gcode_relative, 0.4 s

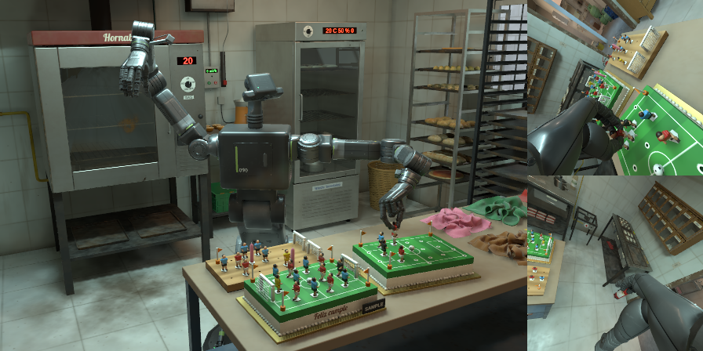R 375 -333 591, 0 0 -100, 100 0 0, 96, tips 15 -12 123, 21 106 124, 4 106 125, -13 107 122, -28 104 102. L 433 513 164, 31 12 -94, -36 93 0, 7, tips 14 -33 123, 23 -55 126, 5 -55 125, -10 -43 56, -22 -41 51. Base. Camera 1995 283 756, -96 -12 -26, -12 99 -1

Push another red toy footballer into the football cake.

T1 G91 G1 X0.1 Y0.0 Z0.0
T2 G91 G1 X-0.5 Y17.8 Z-13.4 A0.3 B0.4 C2.5 S0.0
